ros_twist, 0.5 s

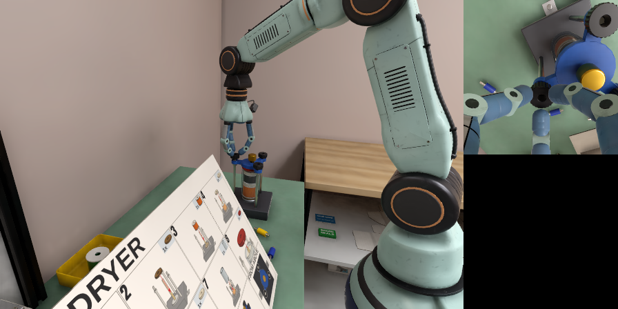R 389 -186 185, 0 0 -100, -60 80 0, 19, tips 0 -18 146, 15 9 146, -15 9 146. Base. Camera 203 543 448, 24 -91 -35, -96 -27 3

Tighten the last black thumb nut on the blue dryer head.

twist: {linear: {x: 0.000, y: 0.000, z: -0.011}, angular: {x: 0.00, y: 0.00, z: -0.80}}
gripper: {position: 0.020}
thumb: {thumb_x: 0.000, thumb_y: 0.000, thumb_z: 0.000}
index: {index_x: 0.000, index_y: 0.000, index_z: 0.000}
middle: {middle_x: 0.000, middle_y: 0.000, middle_z: 0.000}
cmd_vel: {linear: {x: 0.000, y: 0.000}, angular: {z: 0.000}}
